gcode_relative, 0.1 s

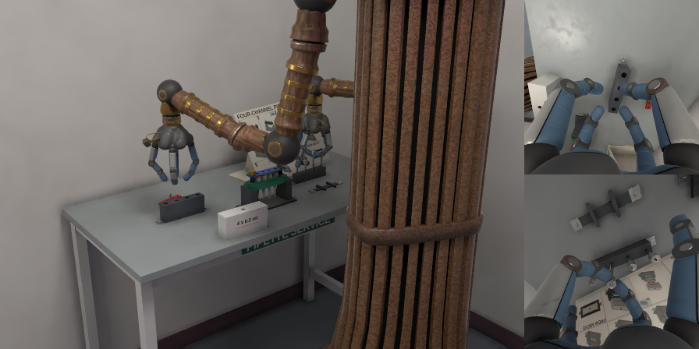R 638 59 92, 0 0 -100, 71 70 0, 10, tips 0 -15 162, 128 0 171, 0 15 162, -128 0 171. L 354 631 167, 0 0 -100, 15 99 0, 50, tips 0 35 179, 35 0 179, 0 -35 179, -35 0 178. Base. Camera -1631 800 909, 91 -21 -35, -23 -97 -1

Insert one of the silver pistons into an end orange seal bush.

T1 G91 G1 X-1.5 Y1.1 Z23.0 A0.0 B0.0 C0.0 S0.0
T1 M100 (index) -2.9 0.0 1.3
T1 M100 (ring) 2.7 0.0 1.1
T2 G91 G1 X0.0 Y0.0 Z0.0 A0.0 B0.0 C0.0 S50.6
